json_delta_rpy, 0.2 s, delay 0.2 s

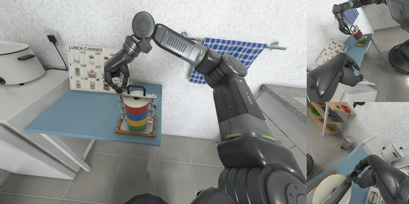R 506 -125 1042, 0 0 -100, 27 96 0, 12, tips 15 33 124, 23 60 126, 6 61 125, -10 40 66, -21 39 60. L 394 337 1102, 0 -1 -100, -25 97 -1, 5, tips 15 -32 124, 15 -62 126, 6 -43 74, -10 -40 66, -22 -39 59. Base. Head -31 35. Camera 144 -45 1282, 61 -43 -67, -52 -85 8

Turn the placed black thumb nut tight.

{"right": {"position": {"x": -0.5, "y": 0.5, "z": -6.1}, "rotation": {"roll": -0.1, "pitch": 0.2, "yaw": -7.5}, "grip": 0.12}, "left": {"position": {"x": 0.1, "y": 0.9, "z": -0.3}}}
